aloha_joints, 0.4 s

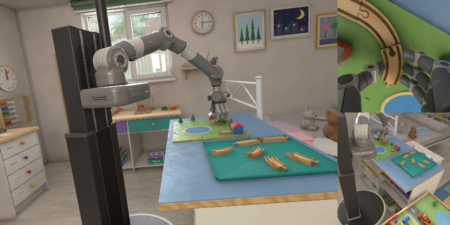R joints -73 67 -30 72 20 59 70, 435 554 831, 0 0 -100, 64 -77 0, 35, tips 0 -30 176, 30 25 178, 0 28 178, -30 25 178. Torso joints 826. Base. Camera 591 -783 1121, -34 92 -17, 94 33 -10
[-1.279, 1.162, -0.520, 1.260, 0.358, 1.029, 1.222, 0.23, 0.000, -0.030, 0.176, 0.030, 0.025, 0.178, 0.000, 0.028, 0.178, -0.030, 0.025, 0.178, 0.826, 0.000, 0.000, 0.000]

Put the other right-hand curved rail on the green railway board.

[-1.273, 1.175, -0.513, 1.254, 0.361, 1.019, 1.216, 0.13, 0.000, -0.020, 0.173, 0.030, 0.021, 0.177, 0.000, 0.022, 0.177, -0.030, 0.020, 0.176, 0.826, 0.000, 0.000, 0.000]
